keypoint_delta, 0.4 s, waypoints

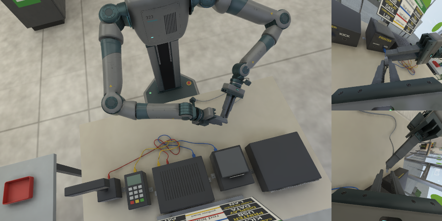R 199 1029 378, 76 64 0, 64 -76 2, 26. L 213 1034 417, -36 44 -82, -77 -64 -1, 14. Base. Camera 2010, -10 91 41, 99 10 0

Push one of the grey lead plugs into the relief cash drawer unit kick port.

R436464501460527489473540490 L520505475567541496552511500 B500500500
